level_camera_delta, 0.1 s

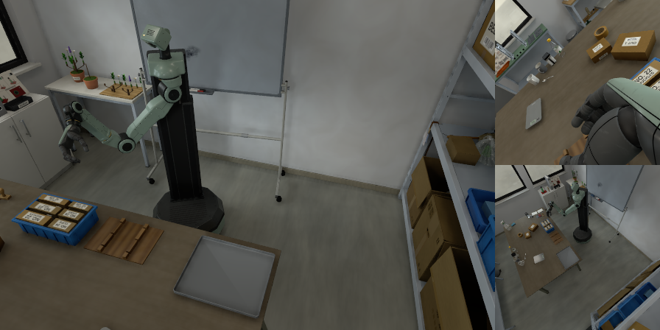R -797 900 1213, 73 39 -56, -68 43 -60, 46, tips 20 23 149, 27 88 150, 5 89 150, -16 90 145. Base. Camera 1334, 1 62 79, 100 -2 0

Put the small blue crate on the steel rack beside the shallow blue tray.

R488508496505509494499t500500500i500501500m500501500r500500500 B500500500
